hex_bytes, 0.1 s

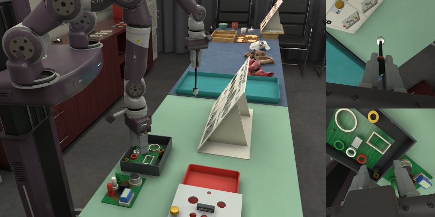R -99 556 831, -1 100 0, 54 0 -84, 48. L 136 414 1269, 0 100 0, -95 0 -31, 13. Base. Camera 1451, -1 45 89, 100 3 0

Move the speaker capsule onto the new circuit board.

76186A81B7FD80D5D07DE800800800800800800FFF800800800
